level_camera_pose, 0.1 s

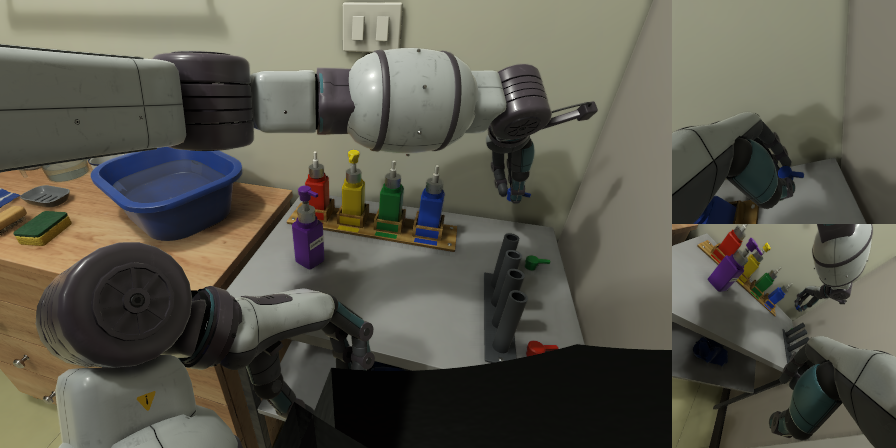R -19 395 248, 35 92 -17, 68 -12 72, 50, tips 22 23 154, 30 93 155, 6 93 154. L 354 382 675, 26 97 -2, -9 0 -100, 14, tips 21 -38 153, 30 -75 154, 6 -69 154. Base. Camera 1306, -1 57 82, 100 2 0
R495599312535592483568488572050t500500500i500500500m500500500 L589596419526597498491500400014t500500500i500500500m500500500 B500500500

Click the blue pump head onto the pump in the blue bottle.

Ri500499500 L585592419526596493474500403001t501488497i500509497m501504499
